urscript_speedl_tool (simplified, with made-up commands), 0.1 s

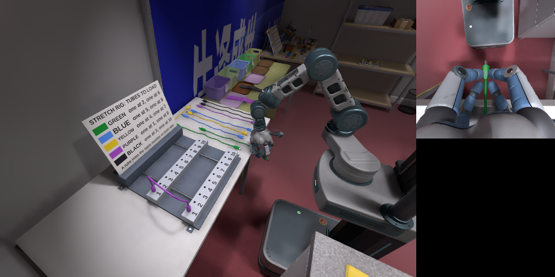R 295 724 709, 24 96 -13, -94 19 -28, 20, tips 0 -19 158, 20 0 158, 0 20 158, -21 0 157. Base. Camera 1515, 1 66 75, 100 -1 0

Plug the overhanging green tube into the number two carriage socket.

speedl(in_tool([0.000, 0.000, 0.000, 0.00, 0.00, 0.00]), a=5)
rq_move(241)
set_thumb([0.000, 0.016, 0.001])
set_index([-0.014, 0.000, 0.000])
set_middle([0.000, -0.014, 0.001])
set_ring([0.012, 0.000, 0.000])
set_base([0.000, 0.000, 0.00])
